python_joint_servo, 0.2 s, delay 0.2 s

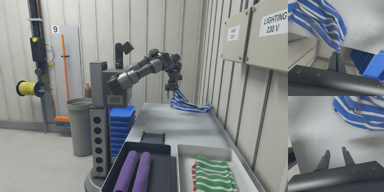R joints 117 -12 -108 82 -61 29 97, 480 115 142, 0 14 -99, 100 4 0, 38. L joints 128 37 -128 91 -77 30 43, 551 364 187, 0 0 -100, -100 7 0, 3. Torso joints 625. Base. Camera 311 -1457 558, -4 97 -25, 100 5 1
right.servo_j([2.046, -0.210, -1.881, 1.431, -1.067, 0.501, 1.695])
right.gripper.move(0.038)
left.servo_j([2.239, 0.641, -2.233, 1.580, -1.349, 0.520, 0.753])
left.gripper.move(0.003)
torso.move(0.625)
base.move(0.000, 0.000, 0.000)

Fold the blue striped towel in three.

right.servo_j([2.046, -0.220, -1.881, 1.421, -1.067, 0.506, 1.689])
left.servo_j([2.208, 0.571, -2.188, 1.569, -1.327, 0.525, 0.759])
left.gripper.move(0.004)
base.move(0.012, 0.000, 0.070)
